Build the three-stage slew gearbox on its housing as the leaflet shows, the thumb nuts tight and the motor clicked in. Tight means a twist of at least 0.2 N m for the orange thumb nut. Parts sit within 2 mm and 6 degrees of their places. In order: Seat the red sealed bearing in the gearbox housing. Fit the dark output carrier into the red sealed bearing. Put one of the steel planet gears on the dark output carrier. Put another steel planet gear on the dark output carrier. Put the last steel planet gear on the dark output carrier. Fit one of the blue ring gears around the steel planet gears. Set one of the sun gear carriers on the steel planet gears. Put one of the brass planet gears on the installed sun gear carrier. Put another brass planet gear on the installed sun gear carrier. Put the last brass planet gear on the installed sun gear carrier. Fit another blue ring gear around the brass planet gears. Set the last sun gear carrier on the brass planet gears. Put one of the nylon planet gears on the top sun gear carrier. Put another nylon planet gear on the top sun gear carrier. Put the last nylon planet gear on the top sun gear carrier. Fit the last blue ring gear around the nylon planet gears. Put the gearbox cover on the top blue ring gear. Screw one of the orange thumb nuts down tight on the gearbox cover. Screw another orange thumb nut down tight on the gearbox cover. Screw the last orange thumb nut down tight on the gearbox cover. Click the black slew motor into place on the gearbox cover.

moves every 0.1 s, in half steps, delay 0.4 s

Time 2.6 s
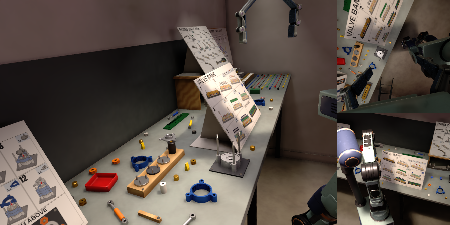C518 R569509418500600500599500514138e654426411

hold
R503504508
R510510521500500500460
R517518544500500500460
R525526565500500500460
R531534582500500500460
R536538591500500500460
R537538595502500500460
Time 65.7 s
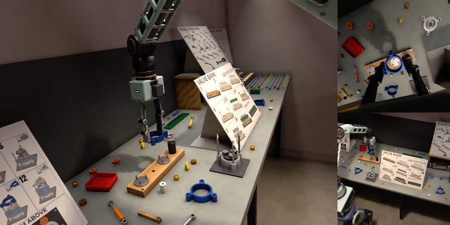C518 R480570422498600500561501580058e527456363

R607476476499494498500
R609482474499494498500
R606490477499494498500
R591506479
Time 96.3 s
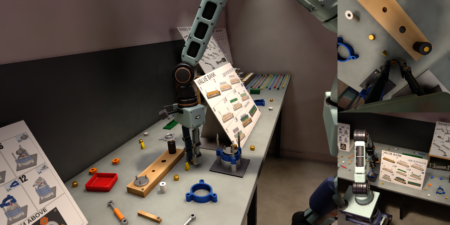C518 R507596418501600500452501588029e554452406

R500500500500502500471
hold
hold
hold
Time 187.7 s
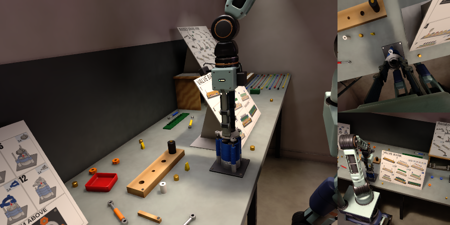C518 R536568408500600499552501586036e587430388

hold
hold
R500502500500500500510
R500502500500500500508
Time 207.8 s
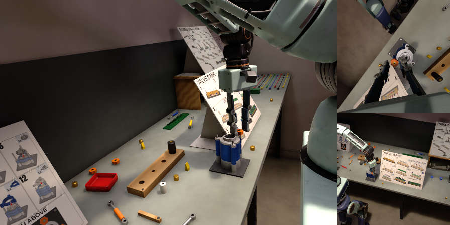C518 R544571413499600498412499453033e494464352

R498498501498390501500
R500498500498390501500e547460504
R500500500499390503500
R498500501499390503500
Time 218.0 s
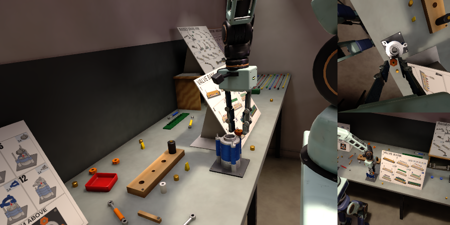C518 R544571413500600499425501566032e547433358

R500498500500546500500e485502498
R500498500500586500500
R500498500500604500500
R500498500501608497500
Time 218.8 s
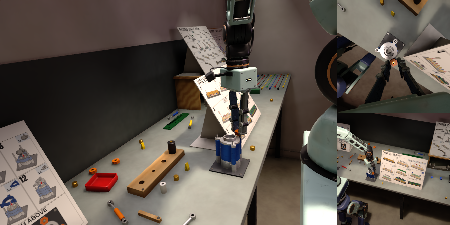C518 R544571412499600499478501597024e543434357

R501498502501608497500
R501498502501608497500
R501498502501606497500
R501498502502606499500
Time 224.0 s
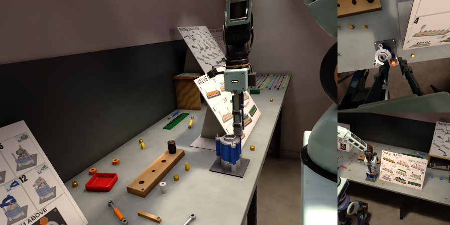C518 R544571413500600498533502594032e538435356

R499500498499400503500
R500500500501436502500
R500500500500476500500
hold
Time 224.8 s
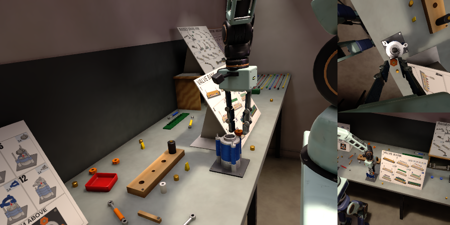C518 R544571412500600498424501565032e546433358

hold
R500500500500508500500
R500500500500544500500
R500500500502584499500
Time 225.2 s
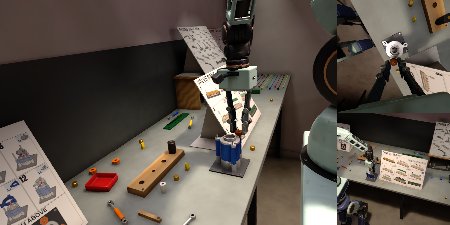C518 R544571413500600498425501566025e546433358

R500500500502604499500
R500500500502610499500e469504496
R500500500499608498500
R498500501499606498500
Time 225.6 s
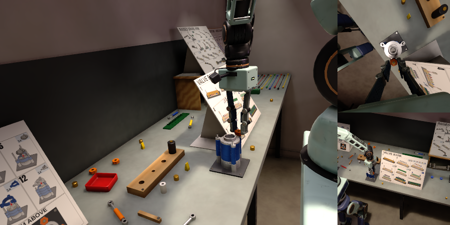C518 R544571413499600498441501581024e546434358

R498500501501608497500
R498500501502608499500
R501498502502608499500
R501498502502608499500e461512491
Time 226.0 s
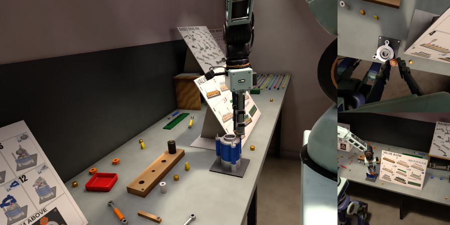C518 R544571412499600498518502598024e540434357

R501498502501610497500
R499498503501608497500
R501498502501606497500
R501498502502608496500
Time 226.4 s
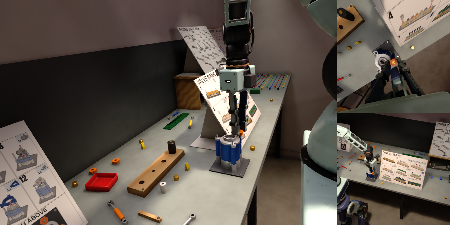C518 R544571412499600498583502555024e534436356

R501498502502608496500e449524490
R501498502501608497500
R501498502501608497500
R501498502501608497500e445536492
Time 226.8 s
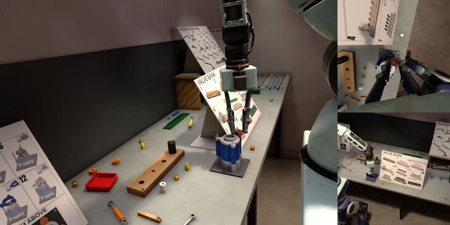C518 R544571412499600498598501478024e525439355

R501498502501606497500
R501498502502608496500
R503498501502608496500
R503500501501608497500e448546497
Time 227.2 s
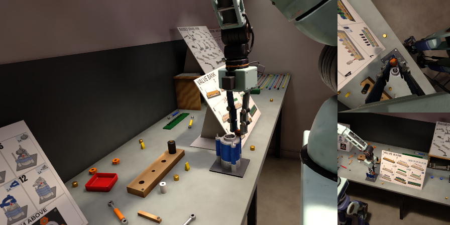C518 R544571412499600498551499414024e515444353

R503500501501606497500
R502500499501606497500
R502500499501608497500
R502500499502602496500e459548495
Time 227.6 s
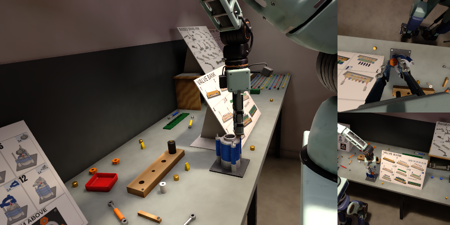C518 R544571413499600498473498404024e504453352

R500500500502564496500
R500500500501522497500
hold
hold
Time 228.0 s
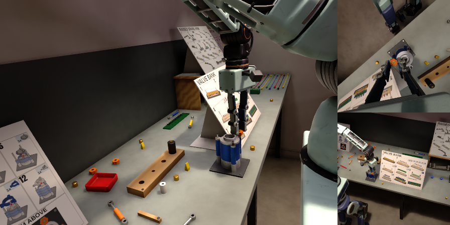C518 R544571413499600498412498453024e496462352

R502500499500500500510
R502500499500500500508
hold
hold
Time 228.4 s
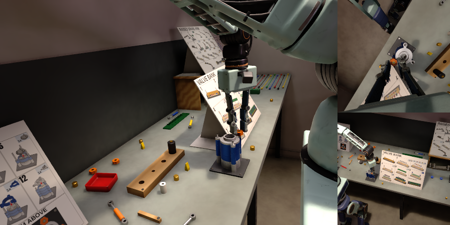C518 R544571413499600498405499470024e492466352

R497500499500492500500
R500500500500456500500
R500500500500418500500
R502500499498400501500e532462502
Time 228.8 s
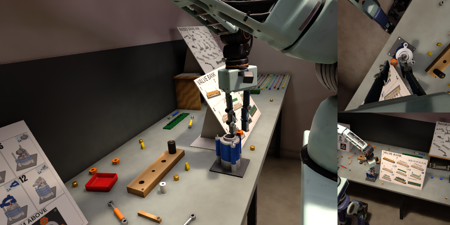C518 R544571413499600499405499470032e492466352

R500500500498396501500
R498500501498398501500
R500500500498396501500
R502500499500396500500e543462501
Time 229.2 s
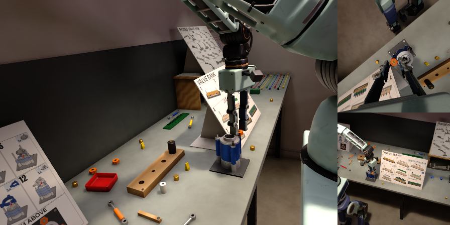C518 R544571413499600499425499434032e495462352

R500500500501396502500
R500498500498396501500
R501498502498398501500
R501500502498398501500e545472505
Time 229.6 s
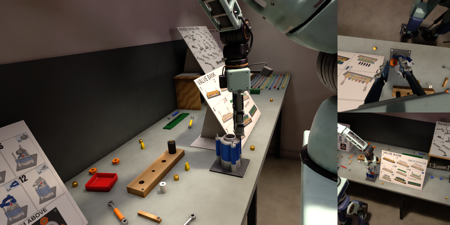C518 R544571413500600498493498400032e504453352

R500500500498396501500
R498500501501396502500
R500498500501396502500e543476504
R499500498498398501500
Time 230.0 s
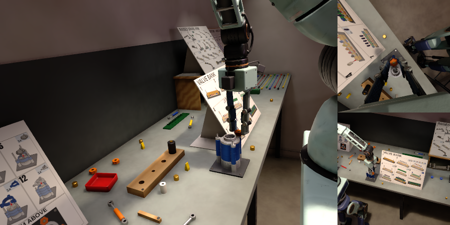C518 R544571413500600498565499424032e514445353

R499502494497396499500
R500500500498396501500
R502500499498398501500
R500500500499396503500
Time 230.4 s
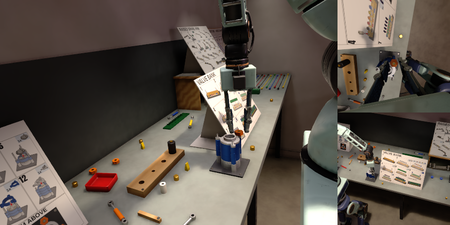C518 R544571413500600499600500492032e524439354

R500500500501396502500e528492504
R500500500500396500500
R499500498500396500500
R500500500498396501500
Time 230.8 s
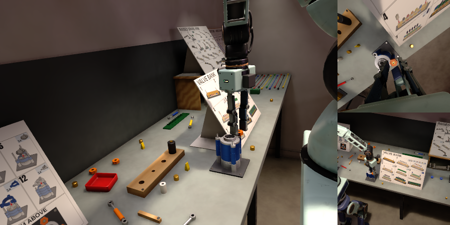C518 R544571413500600498577501564032e533436356

R502500499498398501500
R500500500499396503500
R500500500499400503500
R500500500501422502500e512498500
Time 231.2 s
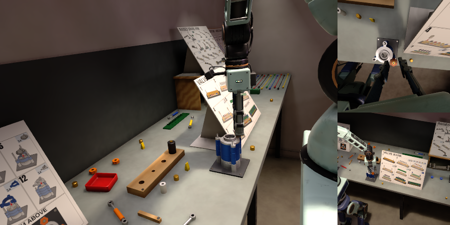C518 R544571413500600499509501600032e539434357

R498500501500448500500
R497500499500472500500
R500500500500486500500
hold
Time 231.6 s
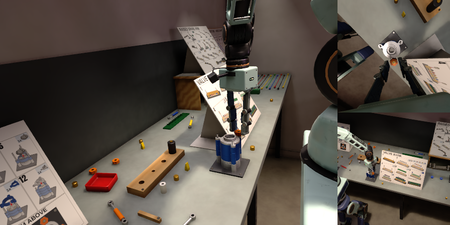C518 R544571413499600498439501579032e545433358

hold
R500500500500500500477
hold
hold
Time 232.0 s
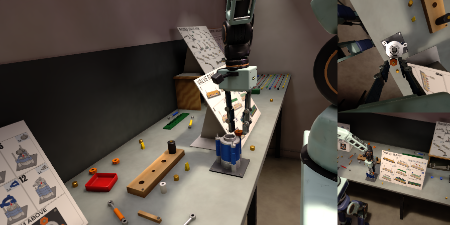C518 R544571413500600498425501566032e546433358

hold
R500500500500508500500
R500500500500544500500
R500500500500582500500
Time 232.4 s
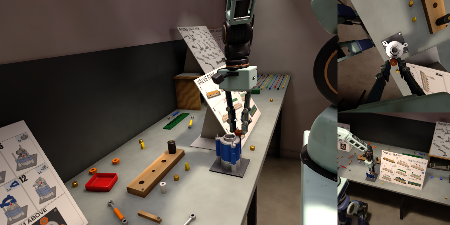C518 R544571412500600498425501566025e546433358

R500500500502600499500
R500500500501604497500
R501500502499604498500
R501500502500604500500
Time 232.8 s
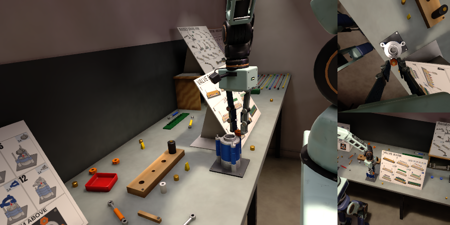C518 R544571412499600498441501580024e545433358

R501500502499604498500e466508495
R501500502501604497500
R501500502501604497500
R501500502502604499500
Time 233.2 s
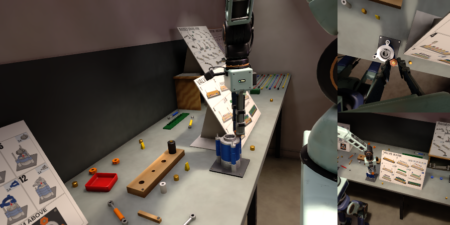C518 R544571412499600499514502599024e541434357

R501500502502602499500
R501500502501604497500e455516493
R501500502501606497500
R501500502501602497500
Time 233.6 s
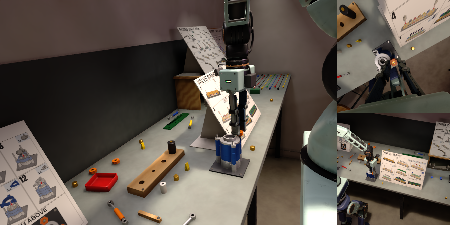C518 R544571412499600498580502560024e534436356

R501500502501604497500
R501500502501604497500e447526491
R500500500502604496500
R500500500502602496500
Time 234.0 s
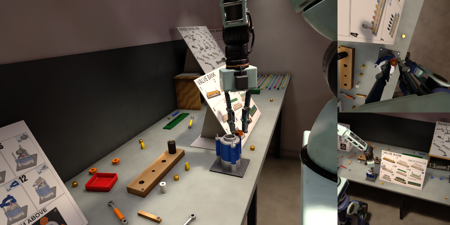C518 R544571412499600498599501486024e526439355

R501500502501602497500
R501500502499604498500e444540497
R501500502501606497500
R500500500501606497500
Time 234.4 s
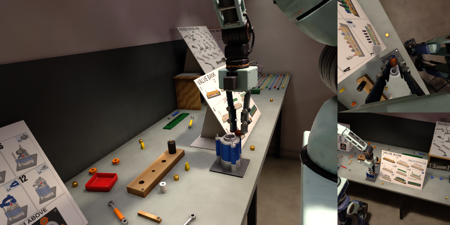C518 R544571412499600499561500421024e517444353

R500500500501606497500
R500500500502604499500e454546498
R500500500502604499500
R500500500502604499500
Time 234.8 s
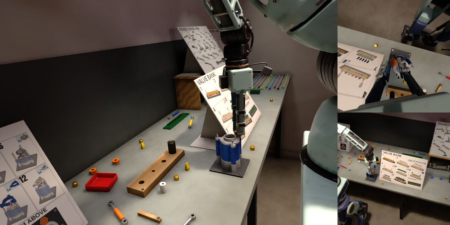C518 R544571413499600498488498401024e506451352

R500500500501582497500
R500500500501554497500
R500500500500528500500
R500500500500516500500
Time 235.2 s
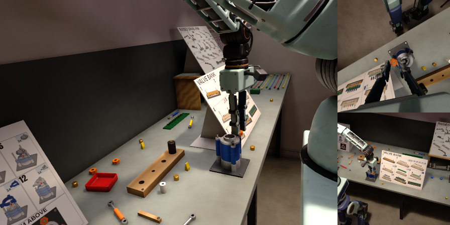C518 R544571413499600499423498437025e496461352

R502500499500508500500
hold
hold
hold
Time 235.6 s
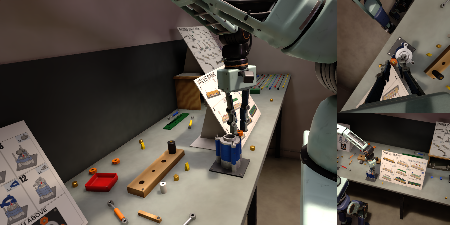C518 R544571413499600498406499467025e493465352

R500500500500502500510
R500500500500502500508
hold
hold
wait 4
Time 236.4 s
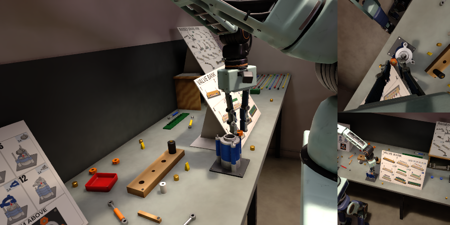C518 R544571413500600499405499469024e492466352

R500486500500498500500
R496470500500494500504
R472462504500478500500e500488469
R443466510500460500500e496488460
R422480515500444500500e497488462
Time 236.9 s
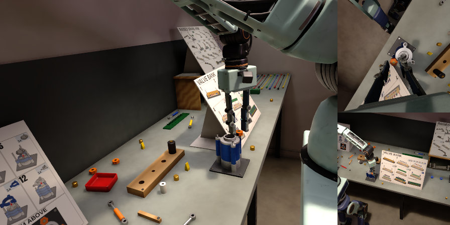C518 R544571413500600499405499470033e492466352

R415494515500434500500e500490469
R415504515500430500500
R420508515501428502500
R427510515501430502500
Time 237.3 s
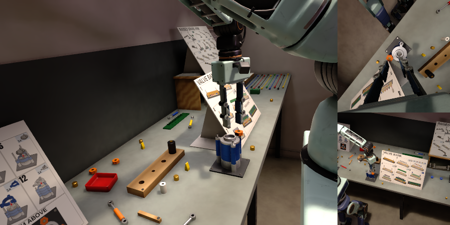C518 R538564414500600499411499454037e493463346

R433508514501430502500
R435508512501430502500e504496500
R436510511499430503500
R436510511500428500500
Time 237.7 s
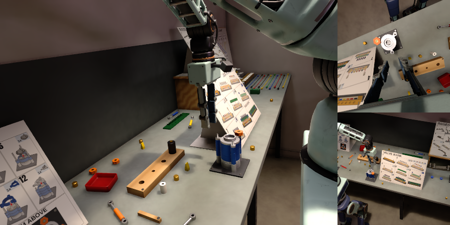C518 R520564417501600499445500416037e493461341

R438508510500430500500
R438508510501430502500
R441510511501430502500e501502513
R441508511500430500500e499506513
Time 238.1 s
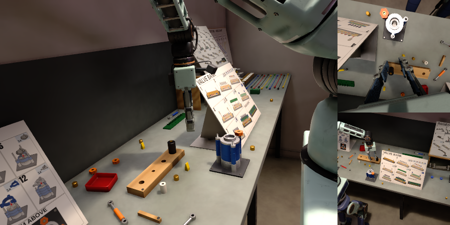C518 R506566420500600500495500400037e494460341

R441508511500430500500e499506517
R441508511499430503500e500506519
R443510510499430503500
R441510511500430500500
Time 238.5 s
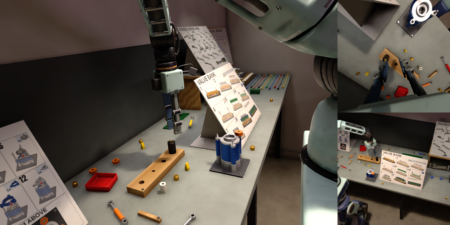C518 R492567422500600500547501412037e494460343

R439508512500430500500
R438508510501430502500
R436510511501430502500
R434512511500428500500e490526522
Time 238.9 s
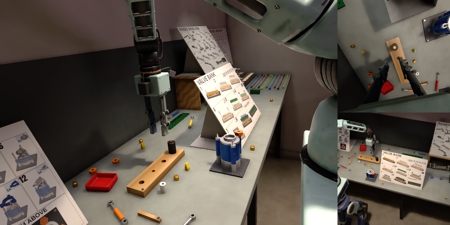C518 R480569425499600500586501448037e494462347

R432512512500428500500e488532526
R429514511501430502500e487534529
R427518512501432502500
R421528514498430501500
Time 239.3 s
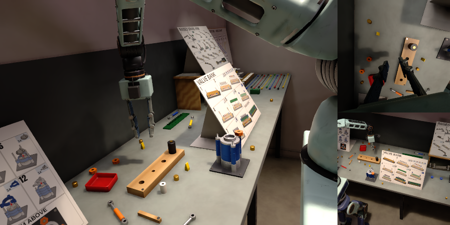C518 R466571427499600500600501499037e493465352

R421538514500430500500
R436550511501440502500
R455556507499452503500
R477550505499472503500
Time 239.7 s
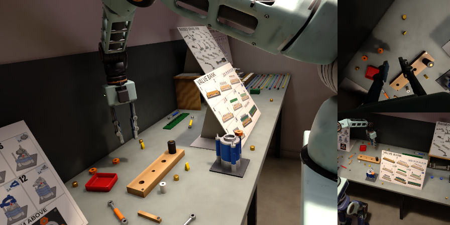C518 R451574430500600500587500550037e490473358

R492534503501490502500
R497516499
R500508500501500502500
hold
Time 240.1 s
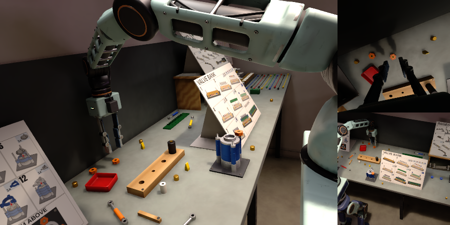C518 R437584432500600499556501583037e488487367

hold
hold
hold
hold
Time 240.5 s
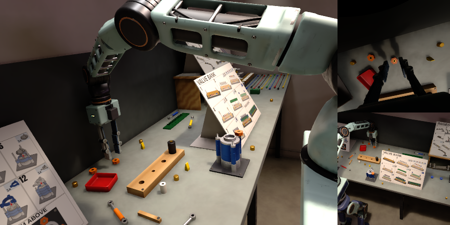C518 R436589433500600499552501586037e487490368

R502508499
R503516498
R503522498
R502522499
R501518502
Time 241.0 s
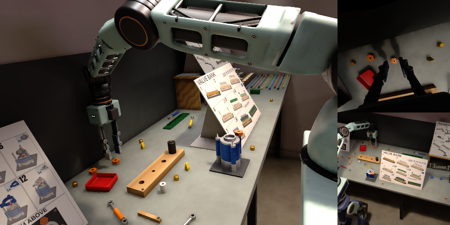C518 R436589433499600500552501585037e487490368

R501512502
hold
hold
R500500500500500500463
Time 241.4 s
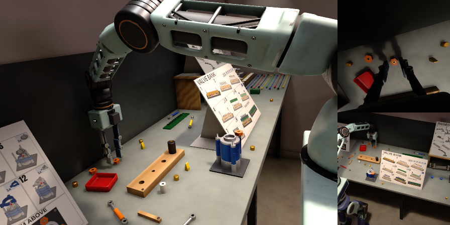C518 R437594432499600499552501585037e487491368

hold
hold
hold
hold
hold
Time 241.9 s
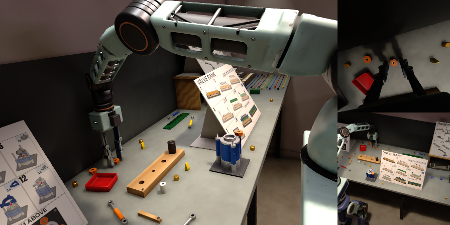C518 R437595433499600499552501585037e487492368

hold
hold
R500484500
R500466500
